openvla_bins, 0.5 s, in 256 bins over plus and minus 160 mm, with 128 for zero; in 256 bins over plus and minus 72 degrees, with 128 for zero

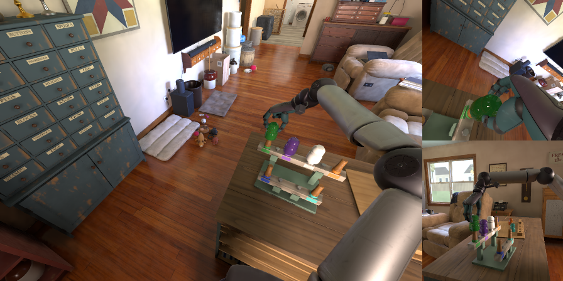R 279 -61 739, 1 73 69, -77 -43 47, 41, tips 15 20 124, 24 75 125, 6 75 125, -10 43 56, -22 42 51. Base. Camera 735, 0 -72 -69

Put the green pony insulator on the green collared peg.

128 140 139 128 128 128 69 128 128 128 128 128 128 128 128 128 128 128 128 128 128 128 128 128 128
